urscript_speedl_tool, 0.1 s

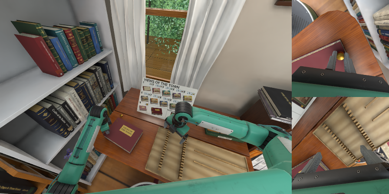R 168 592 293, -1 100 1, 62 1 -78, 110. L -255 709 368, 0 100 -1, -43 1 90, 21. Base. Head -6 45. Camera 775, 1 71 70, 100 -2 0

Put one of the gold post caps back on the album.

speedl(in_tool([0.000, 0.000, 0.000, 0.00, 0.00, 0.00]), a=5) # right
rq_move(0) # right
speedl(in_tool([-0.005, 0.008, 0.000, 0.00, 0.00, 0.00]), a=5) # left
rq_move(255) # left
set_base([0.000, 0.000, 0.00])
set_head([0.00, 0.00])
